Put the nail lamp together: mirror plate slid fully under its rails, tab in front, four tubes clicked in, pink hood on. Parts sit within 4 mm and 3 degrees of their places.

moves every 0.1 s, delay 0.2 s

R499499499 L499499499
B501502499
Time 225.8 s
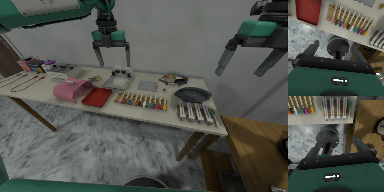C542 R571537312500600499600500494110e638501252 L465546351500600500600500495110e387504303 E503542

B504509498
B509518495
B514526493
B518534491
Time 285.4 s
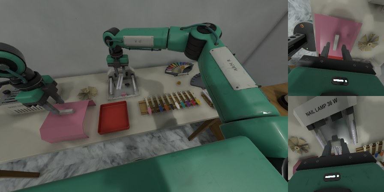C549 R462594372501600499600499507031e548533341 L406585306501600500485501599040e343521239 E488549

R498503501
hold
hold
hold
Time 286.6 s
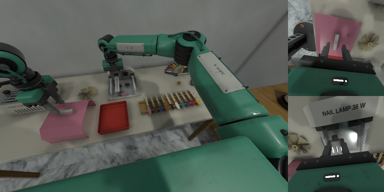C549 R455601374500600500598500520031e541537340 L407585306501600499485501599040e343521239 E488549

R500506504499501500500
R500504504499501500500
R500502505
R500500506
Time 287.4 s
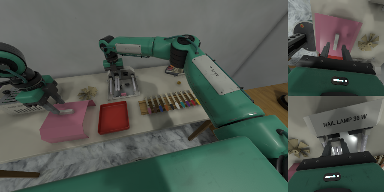C549 R454603379501600498598499519031e537540340 L407585306501600500485501599040e343521239 E488549

hold
hold
R500499504
R499499509
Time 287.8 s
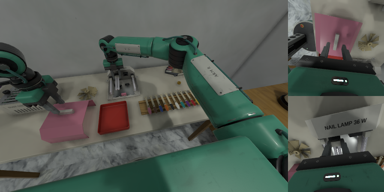C549 R454603380501600498598499519031e536541340 L407585306501600500485501599040e343521239 E488549

R499499510
R499499513 L501499500
R499499513
R499499512
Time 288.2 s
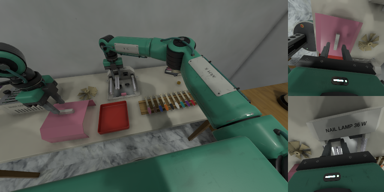C549 R453603382502600497598499519031e533542341 L407585307500600500485500599040e343521240 E488549

R500499507
R501499502
R502499499
R502499496
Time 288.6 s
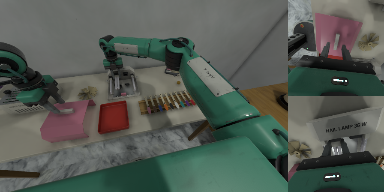C549 R453603382502600496598499520031e532542340 L406585307501600500485501599040e343521241 E488549

hold
L502498498
hold
hold
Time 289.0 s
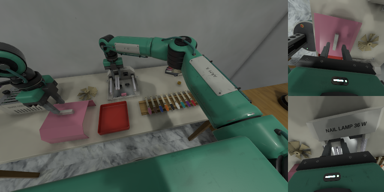C549 R454603381502600497598499519031e535541339 L407585306501600499485501599040e344521239 E488549

hold
R502499498
R501499499501500501510
R501499499501500500509
R502496500
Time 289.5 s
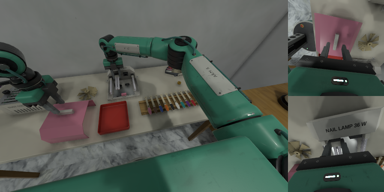C549 R454603381502600497598499519034e535541340 L407585306501600500485501599040e344521239 E488549

R502484500
R504470499501502501500
R514464494500509501500
R528468489500516500500
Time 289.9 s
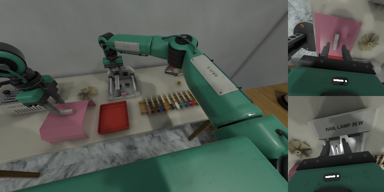C549 R454599381502600498598499519040e535540339 L407585306501600499485501599040e343521239 E488549

R541481486500523500500
R549492484500528500500
R553499482500530500500e556488499
R553500481500531500500
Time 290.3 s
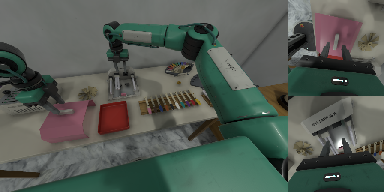C549 R467588377501600498600499492040e548532340 L407585306501600500485501599040e343521240 E488549

R552499481499531500500
R553500482499531500503
R554500482500531500500
R553500482500531500500
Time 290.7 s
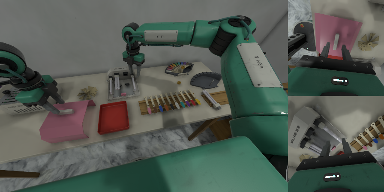C549 R488588369500600498586499449040e572527338 L407585306501600500485501599040e343521239 E488549

R553500482500531500500e549495481
R553500482499531500500e549496478
R553499482499530500500e548499476
R553500482500530500500e546502474
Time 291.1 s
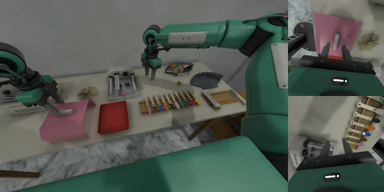C549 R511588361499600499554500416043e595524331 L407585306501600499485501599040e343521239 E488549

R552500482500530499500e545504472
R552499482499531499500e543507470
R552499482499531500500e543509466
R553500481500530500500e542512463
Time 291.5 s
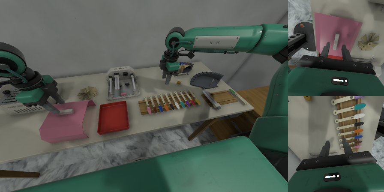C549 R533589353499600500512500401043e616525319 L407585307501600499485501599040e343521240 E488549

R552499481500530499500e538515463
R552499482500530499500e536519461
R552500482499531499500e534522459
R552500482499531499500e532525457
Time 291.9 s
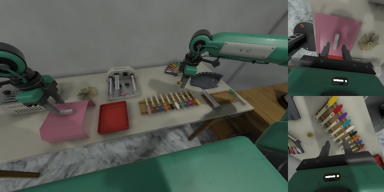C549 R555589345499600500467500406043e634530303 L406585307501600500485501599040e343521240 E488549

R552499482500530499500e528529456
R552500482500530499500e525530454
R552503482500530499500
R550509483500529499500
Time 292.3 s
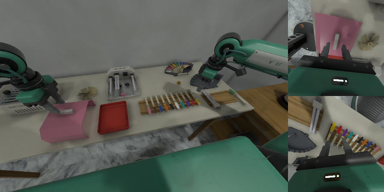C549 R577589337499600500428500430043e648542283 L406585307501600499485501599040e343521240 E488549

R544521485500526499500
R537530487500522499500
R531531489500517499500
R523524492500512500500
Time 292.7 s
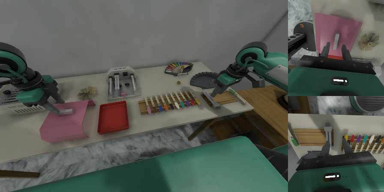C549 R596596330500600500406500465043e655557264 L406585307500600500485501599040e343521240 E488549

R512513495500507500500
hold
R500499499
hold
